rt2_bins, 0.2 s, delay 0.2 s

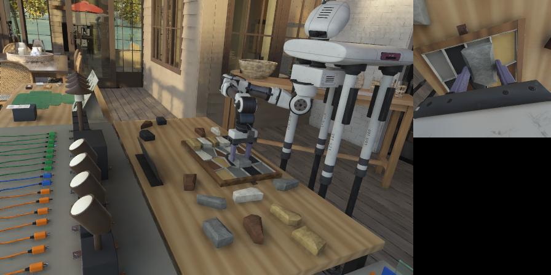R 656 155 84, 1 0 -100, 100 -2 1, 57. Base. Camera 1273 1069 564, -42 -84 -35, -90 42 8

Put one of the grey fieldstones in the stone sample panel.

0 127 128 115 128 128 128 149 128 128 128
